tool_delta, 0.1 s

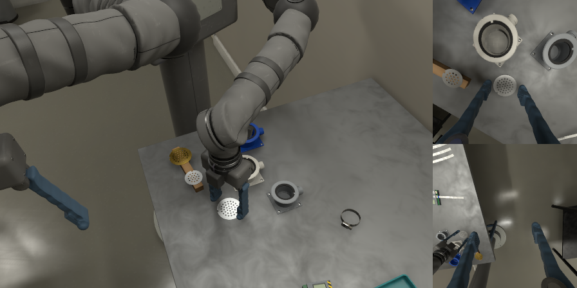R -284 426 236, 0 100 0, -95 0 -32, 124. L -22 717 459, 0 100 0, 76 0 -65, 63. Camera 744, -5 74 67, 100 7 0

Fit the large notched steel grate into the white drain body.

R500500500 L499500511501500501496
